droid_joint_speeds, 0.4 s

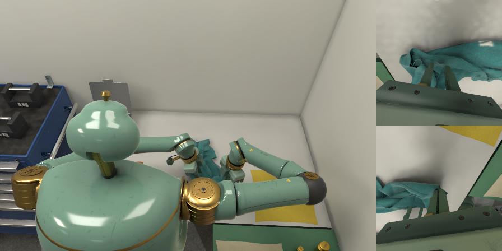R joints 92 81 -108 126 -118 81 -98, 327 -333 86, -9 16 -98, -88 -48 0, 2. L joints 69 -15 -87 69 -140 85 -35, 381 -215 53, -2 -31 -95, 100 -5 0, 27. Torso joints 327. Base. Camera -321 -246 1131, 67 7 -74, 10 -100 -1

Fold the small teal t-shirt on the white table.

[0.00, 0.00, 0.00, 0.00, 0.00, 0.00, 0.00, 1.00, -0.04, -0.01, -0.02, -0.02, -0.02, -0.04, 0.01, 0.78, 0.000, 0.000, 0.000, 0.000]
